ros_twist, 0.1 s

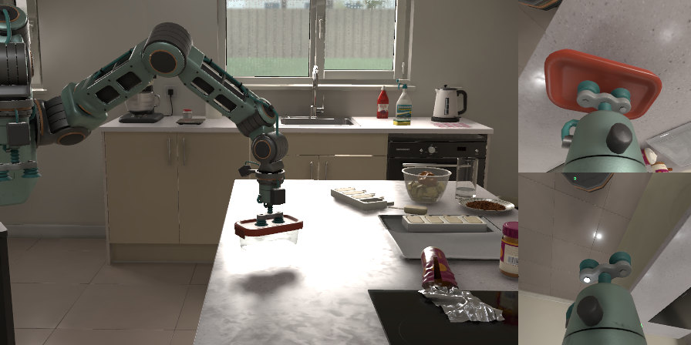R 529 27 268, 0 0 -100, 0 100 0, 40. L 425 618 66, 0 1 -100, 5 100 1, 0. Camera 1616 -192 489, -82 54 -20, 55 84 0

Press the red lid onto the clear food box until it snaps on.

right_twist: {linear: {x: 0.000, y: 0.000, z: 0.000}, angular: {x: 0.00, y: 0.00, z: 0.00}}
right_gripper: {position: 0.040}
left_twist: {linear: {x: -0.004, y: 0.003, z: -0.017}, angular: {x: 0.00, y: 0.00, z: 0.00}}
left_gripper: {position: 0.000}
